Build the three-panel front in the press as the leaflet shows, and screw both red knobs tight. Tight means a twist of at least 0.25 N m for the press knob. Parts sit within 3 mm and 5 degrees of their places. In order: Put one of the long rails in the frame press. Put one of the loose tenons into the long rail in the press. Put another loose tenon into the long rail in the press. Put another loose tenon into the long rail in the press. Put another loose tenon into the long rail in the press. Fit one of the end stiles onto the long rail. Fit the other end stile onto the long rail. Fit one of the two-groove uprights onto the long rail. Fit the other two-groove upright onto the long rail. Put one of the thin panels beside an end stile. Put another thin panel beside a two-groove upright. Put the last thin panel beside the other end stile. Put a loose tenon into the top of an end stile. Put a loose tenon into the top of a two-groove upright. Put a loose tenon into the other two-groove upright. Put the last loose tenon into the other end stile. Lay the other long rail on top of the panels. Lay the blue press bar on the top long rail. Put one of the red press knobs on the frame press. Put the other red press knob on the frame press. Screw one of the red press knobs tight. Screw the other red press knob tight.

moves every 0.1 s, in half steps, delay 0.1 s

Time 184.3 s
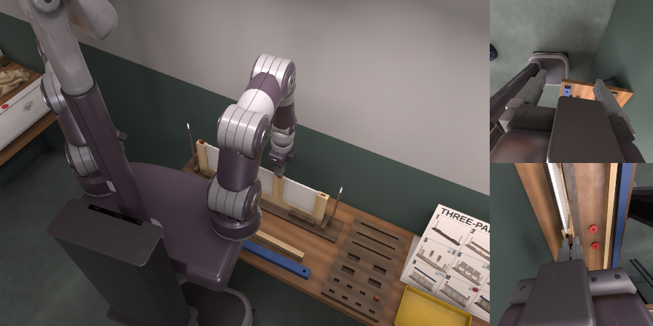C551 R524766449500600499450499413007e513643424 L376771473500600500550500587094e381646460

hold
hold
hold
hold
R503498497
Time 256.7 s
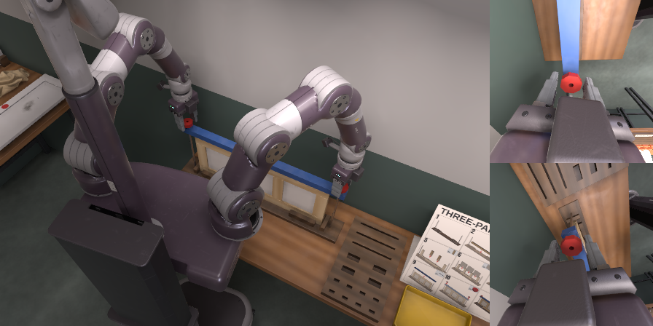C551 R570756425500600500441500420050e539638405 L445754498501600500440501420051e428639462

R497496500499390499500 L499498499499390501500
R496498498499392499500 L499500499500390500500
R496498498500390500500 L499500499500390500500
R499498499500390500500 L497498500500392500500
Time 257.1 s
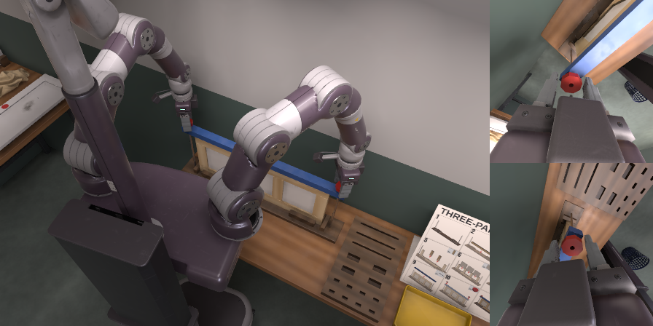C551 R570756425501600500516500401050e539638405 L445754498500600500516500401051e428639462

R499498499499392499500 L499498499500392500500
R499498499499392499500 L497498497499392501500
R499498499497392500500 L497498497499392501500
R499498499497392500500 L497498500500392500500
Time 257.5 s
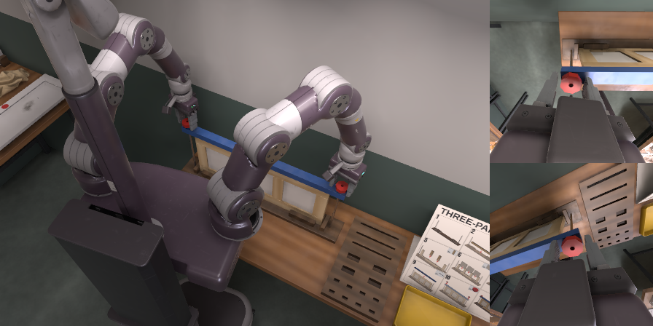C551 R570756425500600500582500443050e539638405 L445754498500600500582500443051e428639462

R496498498500392500500 L497500500500390500500
R496498498500392500500 L497500500500390500500
R497498497500392500500 L497498497500392500500
R499498499500390500500 L497498497500392500500
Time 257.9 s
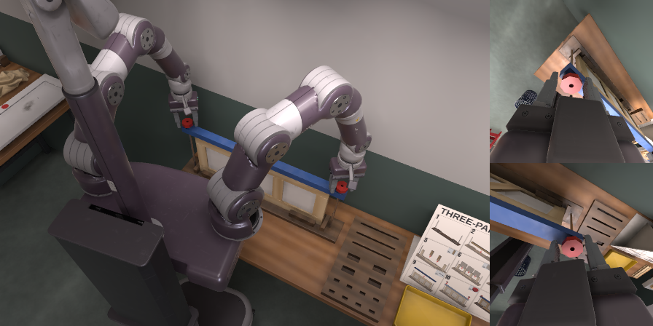C551 R570756425500600500598500520050e539638405 L445754498501600500598500520051e428639462

R499496499499390499500 L499498499500392500500
R497496500499392499500 L499498499499392501500
R497498500500392500500 L499498499499392501500
R499498499500400500500 L497498500501398501500
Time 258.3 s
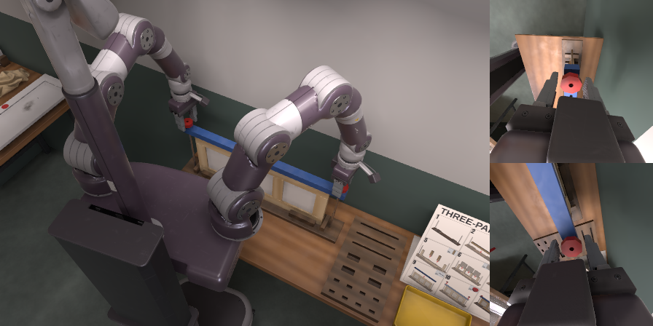C551 R570756425500600500554500584050e539638406 L445754498501600500554500584051e428639462

R497498497501436499500 L497498500501436501500
hold
R497498497500496500500
R499498499500500500460 L497500497501500499460
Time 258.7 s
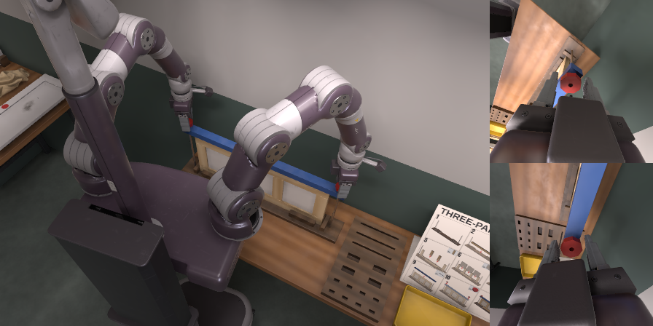C551 R570756425500600500508500600050e539638405 L445754498500600500508500600051e428639462

R499498501500502500460 L499500499501500499460
R497498500500502500462 L499498499500500500460
L499498499500500500490
L499498499500500500490
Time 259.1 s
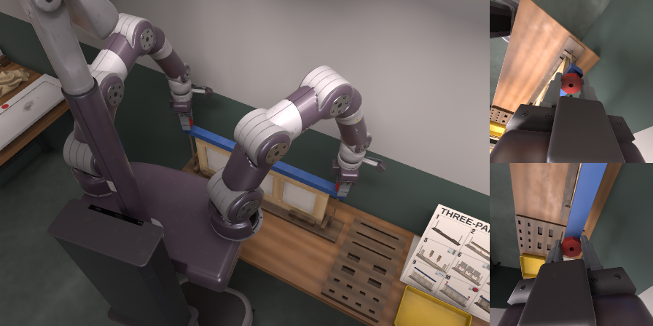C551 R570756425500600500508500600037e539638405 L445754498500600500508500600038e428639462

L499498499500500500490
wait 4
R497498500500544500500 L499498499499546499500
R497498500500590500500 L499498499499590499500
R497498500500608500500 L499498499499608499500
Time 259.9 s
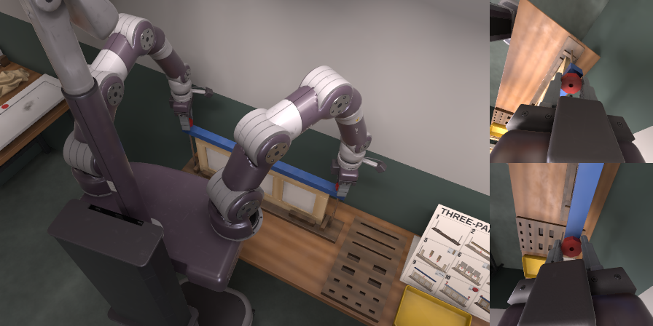C551 R570756425500600500520500598037e539638405 L445754498500600500520500598038e428639462

R497498500500608500500 L499498499500608500500
R497498500501610499500 L499498499500608500500
R497498500503610500500 L497498497499608499500
R496498498503612500500 L497498497499610499500
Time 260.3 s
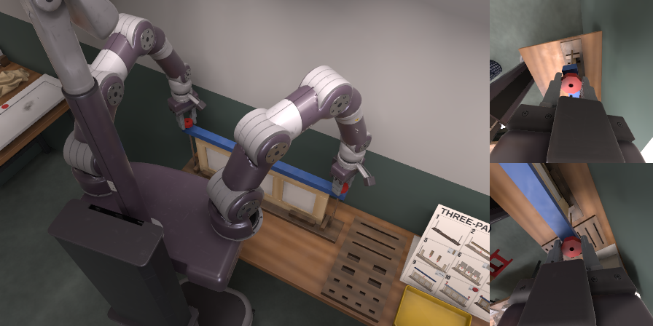C551 R570756425500600500583500555037e539638406 L445754498500600500584500554037e428639462

R496498498500612500500 L497498497500610497500
R496498498500608500500 L497498497500608497500
R496498498501608501500 L497498497499608499500
R496498498501610501500 L496498498499608499500
